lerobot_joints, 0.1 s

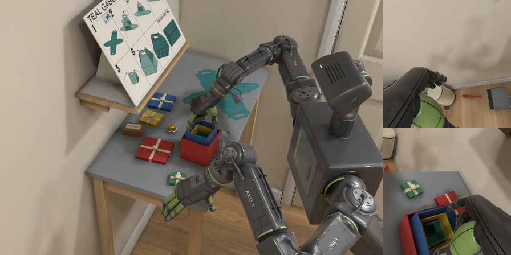R joints 74 94 -66 138 77 -65 36, 356 -312 979, -2 1 -100, 98 20 -2, 46, tips 17 5 126, 21 96 125, 5 36 72, -9 33 67, -20 34 62. L joints 105 48 -73 117 77 -97 66, 453 168 1114, 0 0 -100, -100 0 0, 96, tips 15 12 123, 21 -106 124, 4 -106 125, -13 -107 122, -28 -104 102. Torso joints 382. Base. Camera 574 978 2086, -11 -75 -65, -99 10 5
{"right_j1.pos": 74.3, "right_j2.pos": 94.2, "right_j3.pos": -65.8, "right_j4.pos": 137.8, "right_j5.pos": 77.3, "right_j6.pos": -64.8, "right_j7.pos": 36.5, "right_grip.pos": 48, "right_thumb_x.pos": 16.8, "right_thumb_y.pos": 5.1, "right_thumb_z.pos": 125.8, "right_index_x.pos": 21.3, "right_index_y.pos": 96.2, "right_index_z.pos": 125.3, "right_middle_x.pos": 5.3, "right_middle_y.pos": 35.8, "right_middle_z.pos": 72.0, "right_ring_x.pos": -9.4, "right_ring_y.pos": 33.3, "right_ring_z.pos": 67.3, "right_little_x.pos": -19.6, "right_little_y.pos": 34.0, "right_little_z.pos": 61.7, "left_j1.pos": 105.2, "left_j2.pos": 48.1, "left_j3.pos": -73.3, "left_j4.pos": 117.1, "left_j5.pos": 77.3, "left_j6.pos": -96.6, "left_j7.pos": 66.1, "left_grip.pos": 100, "left_thumb_x.pos": 15.1, "left_thumb_y.pos": 12.0, "left_thumb_z.pos": 123.1, "left_index_x.pos": 21.1, "left_index_y.pos": -105.6, "left_index_z.pos": 124.2, "left_middle_x.pos": 4.0, "left_middle_y.pos": -106.2, "left_middle_z.pos": 125.3, "left_ring_x.pos": -12.5, "left_ring_y.pos": -106.9, "left_ring_z.pos": 121.5, "left_little_x.pos": -28.1, "left_little_y.pos": -104.4, "left_little_z.pos": 102.2, "t1.pos": 382.2, "forward.pos": 0.0, "left.pos": 0.0, "turn_left.pos": 0.0}

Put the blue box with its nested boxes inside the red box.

{"right_j1.pos": 70.6, "right_j2.pos": 94.8, "right_j3.pos": -69.1, "right_j4.pos": 138.5, "right_j5.pos": 71.5, "right_j6.pos": -60.0, "right_j7.pos": 38.3, "right_grip.pos": 72, "right_thumb_x.pos": 16.5, "right_thumb_y.pos": -9.7, "right_thumb_z.pos": 123.1, "right_index_x.pos": 22.1, "right_index_y.pos": 111.1, "right_index_z.pos": 120.9, "right_middle_x.pos": 5.3, "right_middle_y.pos": 35.7, "right_middle_z.pos": 72.0, "right_ring_x.pos": -9.7, "right_ring_y.pos": 33.2, "right_ring_z.pos": 66.4, "right_little_x.pos": -18.8, "right_little_y.pos": 34.4, "right_little_z.pos": 61.6, "left_j1.pos": 105.2, "left_j2.pos": 48.1, "left_j3.pos": -73.3, "left_j4.pos": 117.1, "left_j5.pos": 77.3, "left_j6.pos": -96.6, "left_j7.pos": 66.1, "left_grip.pos": 100, "left_thumb_x.pos": 15.1, "left_thumb_y.pos": 12.0, "left_thumb_z.pos": 123.1, "left_index_x.pos": 21.1, "left_index_y.pos": -105.6, "left_index_z.pos": 124.2, "left_middle_x.pos": 4.0, "left_middle_y.pos": -106.2, "left_middle_z.pos": 125.3, "left_ring_x.pos": -12.5, "left_ring_y.pos": -106.9, "left_ring_z.pos": 121.5, "left_little_x.pos": -28.1, "left_little_y.pos": -104.4, "left_little_z.pos": 102.2, "t1.pos": 382.2, "forward.pos": 0.0, "left.pos": 0.0, "turn_left.pos": 0.0}
